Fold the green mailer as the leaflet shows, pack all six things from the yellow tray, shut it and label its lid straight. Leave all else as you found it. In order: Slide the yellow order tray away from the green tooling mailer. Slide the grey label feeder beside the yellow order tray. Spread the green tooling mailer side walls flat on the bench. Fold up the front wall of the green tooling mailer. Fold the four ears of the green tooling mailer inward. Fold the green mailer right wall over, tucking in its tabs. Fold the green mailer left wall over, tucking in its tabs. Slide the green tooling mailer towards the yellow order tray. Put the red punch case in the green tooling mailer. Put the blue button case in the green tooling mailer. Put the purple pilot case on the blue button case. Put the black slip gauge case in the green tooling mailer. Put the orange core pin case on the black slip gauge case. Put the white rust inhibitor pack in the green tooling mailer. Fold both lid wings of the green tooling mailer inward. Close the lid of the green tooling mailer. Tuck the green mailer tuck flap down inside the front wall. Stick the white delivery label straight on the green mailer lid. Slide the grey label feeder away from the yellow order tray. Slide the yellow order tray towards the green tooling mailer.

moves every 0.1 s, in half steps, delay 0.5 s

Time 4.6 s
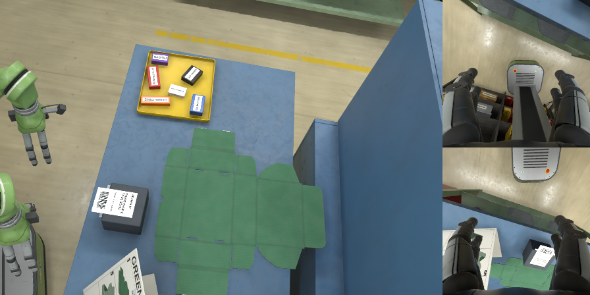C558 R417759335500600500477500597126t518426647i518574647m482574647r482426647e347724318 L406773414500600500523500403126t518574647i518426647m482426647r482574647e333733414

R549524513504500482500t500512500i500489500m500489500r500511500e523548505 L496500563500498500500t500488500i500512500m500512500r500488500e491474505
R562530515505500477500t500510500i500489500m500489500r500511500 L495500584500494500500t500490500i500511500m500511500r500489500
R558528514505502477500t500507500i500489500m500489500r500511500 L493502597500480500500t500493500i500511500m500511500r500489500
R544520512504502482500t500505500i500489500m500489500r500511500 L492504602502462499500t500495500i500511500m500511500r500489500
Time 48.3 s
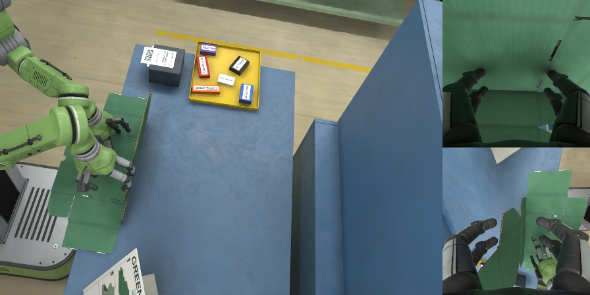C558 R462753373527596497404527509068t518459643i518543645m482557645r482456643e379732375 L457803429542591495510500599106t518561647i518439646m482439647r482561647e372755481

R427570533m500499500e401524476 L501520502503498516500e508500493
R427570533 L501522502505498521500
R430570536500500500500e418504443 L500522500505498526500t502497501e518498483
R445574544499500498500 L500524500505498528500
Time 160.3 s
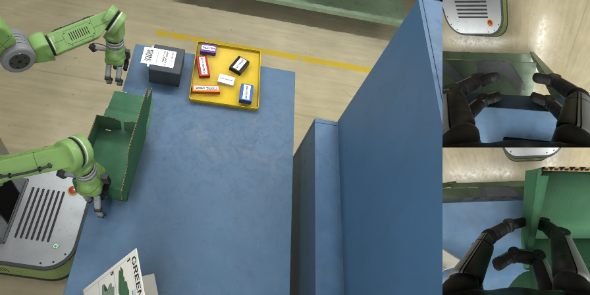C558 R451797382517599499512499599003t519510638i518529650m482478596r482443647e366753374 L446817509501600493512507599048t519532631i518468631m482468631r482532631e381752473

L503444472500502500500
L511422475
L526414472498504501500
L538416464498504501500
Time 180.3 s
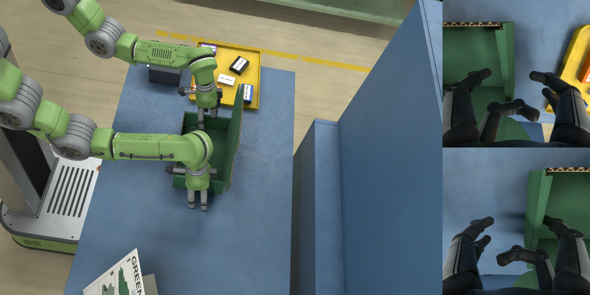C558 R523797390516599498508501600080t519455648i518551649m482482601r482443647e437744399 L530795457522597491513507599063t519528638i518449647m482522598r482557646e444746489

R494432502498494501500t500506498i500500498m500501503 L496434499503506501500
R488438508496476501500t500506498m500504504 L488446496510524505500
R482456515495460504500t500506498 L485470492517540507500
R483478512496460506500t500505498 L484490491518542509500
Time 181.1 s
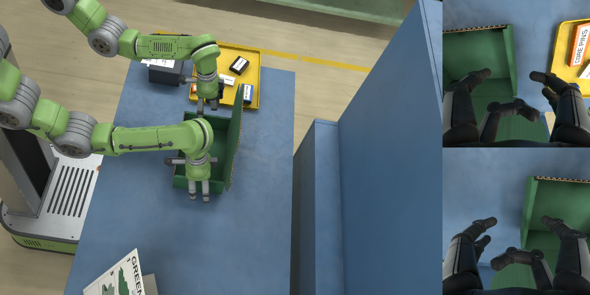C558 R521784391515599498496503600073t519461645i518550647m482477596r482443647e437742399 L528782457519598493525502597063t519528638i518449647m482522598r482557646e446743487

Rt500503498 L496498501500500500500
hold
Rt500502499
hold
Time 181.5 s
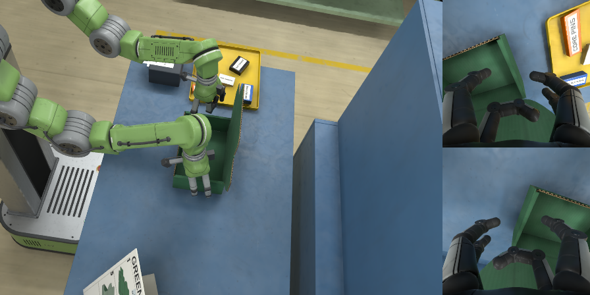C558 R519782393514599498478505597067t519467642i518551647m482478597r482443647e436742400 L527782456514599498545495589063t519528638i518449647m482522598r482557646e448740485

Rt500501499
R496498501
Rt500500499
Rt500500499
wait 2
Lt500501501i500498500m500499505r500501500
Lt500511506i500493501m500487528r500505501
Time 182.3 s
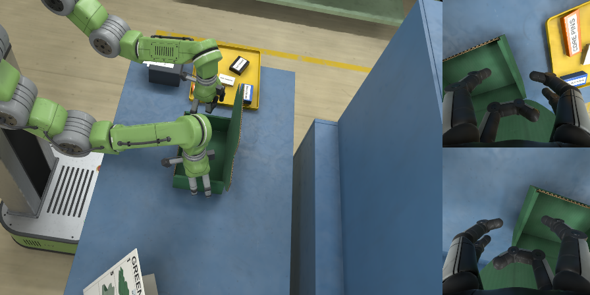C558 R519782393513599498478504597063t519472639i518551647m482478597r482443647e436741400 L526782456514599498545495589063t519528638i518449647m482522598r482557646e448740485

Lt500529510i500485501m500455549r500511501
Lt500537508i500481500m500423544r500514500
Lt500530503i500484499m500423522r500511500
Lt500518499m500447502
Lm500471495r500502500
Lm500487496
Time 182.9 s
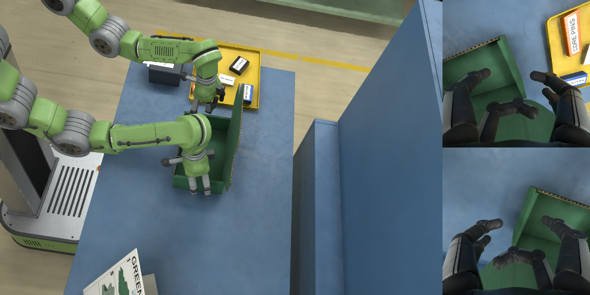C558 R519782393513599498478504597062t519472638i518551647m482478597r482443647e436741400 L526782456514599498545495589068t519531640i518447647m482520607r482559647e448740485

hold
Rt500498501i500502500m500501505r500499500
Rt500489507i500507501m500514529r500495501
Rt500471511i500515501m500545550r500489501
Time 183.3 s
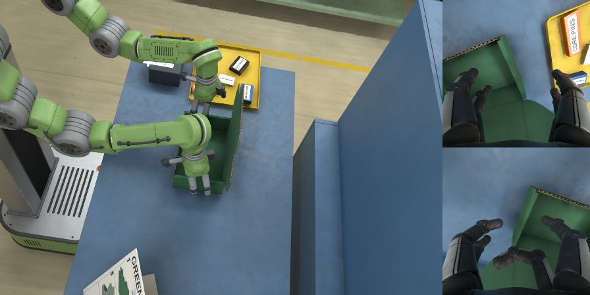C558 R519782393513599498478504597062t519472638i518551647m482478597r482443647e436741400 L526782456514599498545495589126t519571648i518426647m482439650r482574647e448740485

Rt500463508i500519500m500577544r500486500
Rt500469501i500516498m500577521r500489499
Rt500482498m500554501r500494499
Ri500503499m500529495
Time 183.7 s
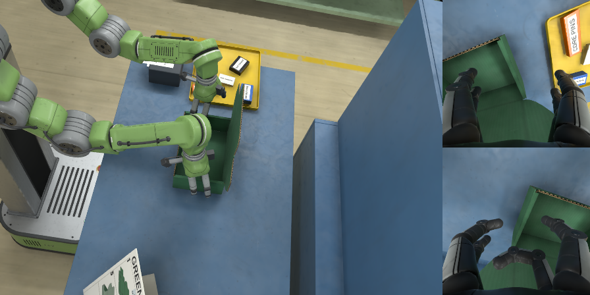C558 R519782393513599498478504597063t519472638i518551647m482478598r482443647e436741400 L526782456514599498545495589126t519574647i518426647m482426647r482574647e448740485

hold
Rm500505498
R499496492498492501500t500508500i500494500m500495499r500506500 L499498511501502502500t500495500i500506500m500506500r500494500
R500494475498480501500t500513500i500488500m500489500r500511500 L501498527501506502500t500489500i500512500m500512500r500489500
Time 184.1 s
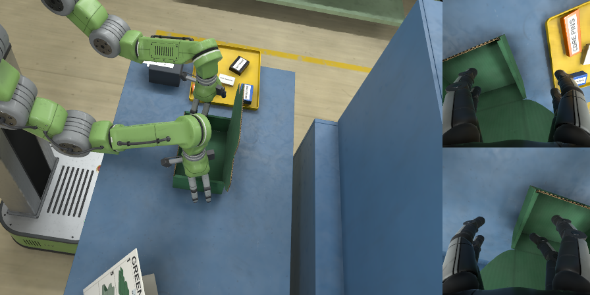C558 R519782393513599498478504597121t519434648i518571647m482545652r482428647e436741400 L526782456514599498545495589126t519574647i518426647m482426646r482574647e448740485

R504490450496460501500i500488500m500489500r500512500 L503496552501512504500t500489500i500511500m500512500r500489500
R507488426493440504500t500508500i500489500m500489500r500511500 L501496578502516506500t500491499i500511499m500511499r500490499
R509484408491426505500t500505500i500489500m500489500r500511500 L504496598503520508500t500494500i500511500m500511500r500490500
R508482400491418505500t500505500i500488500m500489500r500511500 L507498607503524508500t500495500i500511500m500512500r500490500
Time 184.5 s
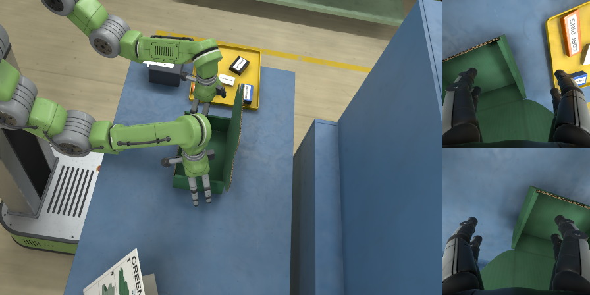C558 R519782393513599498478504597126t519426647i518574646m482574647r482426647e436741400 L526782456514599498545495589126t519574647i518426647m482426646r482574647e448740485

R507482407493426504500t500505500i500489500m500489500r500511500 L510500611503524508500t500494500i500505500m500506500r500490500
R505486427493442504500t500507500i500488500m500489500r500511500 L514504611504524507500t500493500i500505500m500505500r500496500
R504490454494462502500t500508500i500488500m500489500r500511500 L516506609504524507500t500492500i500504500r500496500
R501494478496480499500t500508500i500488500m500489500r500512500 L516506604504524507500t500499500i500508500m500509500r500493500
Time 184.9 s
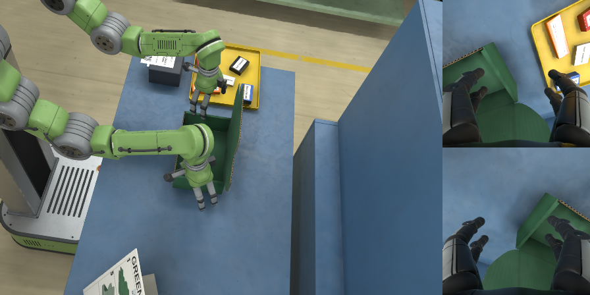C558 R520780383512599499452507587104t519440647i518560647m482560647r482440647e439739396 L527781466511599498552496585106t519561647i518439647m482440647r482561647e448740489

Rt500509500i500488500m500488500r500512500 L513504588504520507500t500487500i500527497m500527497r500473497
Rt500509500i500488500m500488500r500512500 L508502563503514503500t500499500i500500499m500499500r500500499
Rt500508500i500488500m500488500r500512500 L502502537503508501500t500500499i500493500r500507500
R498498501500500500500t500511500i500488500m500487500r500513500 L499500515
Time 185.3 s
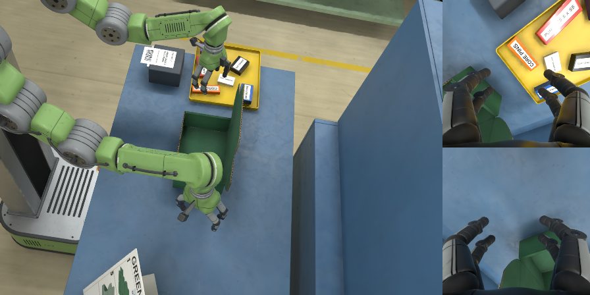C558 R522778366509600500417507555086t519446647i518548647m482548647r482452647e445732387 L528781486506600498565498576090t519554647i518448647m482450646r482550647e450738497

R497498499t500512500i500487500m500487500r500513500
Rt500513500i500494500m500492500r500507500
Rt500513499i500494499m500493499r500506499 L497498499500500500500
Rt500513500i500497500r500504500
